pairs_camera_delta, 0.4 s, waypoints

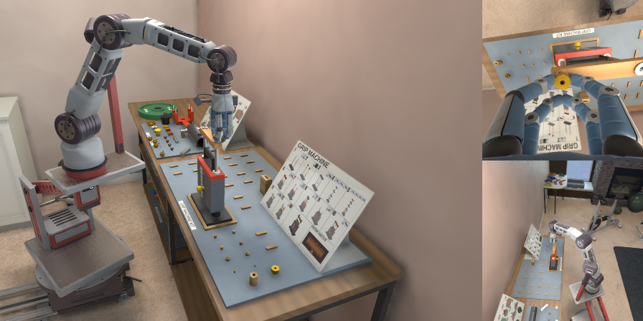R -67 -86 1168, -4 89 45, -30 -44 85, 19, tips 19 -17 146, 18 18 146, -18 4 145, -18 -5 145. Base. Camera 798, 4 -90 -44

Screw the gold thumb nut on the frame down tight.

position x=-3 y=+6 z=-15 rotation rx=-2.0 ry=+49.7 rz=+25.1 grip=-15 thumb thumb_x=+0 thumb_y=+25 thumb_z=-13 index index_x=+0 index_y=-36 index_z=-20 middle middle_x=+0 middle_y=-33 middle_z=-24 ring ring_x=+0 ring_y=+33 ring_z=-23 | base forward=+0 left=+0 turn_left=+0.0
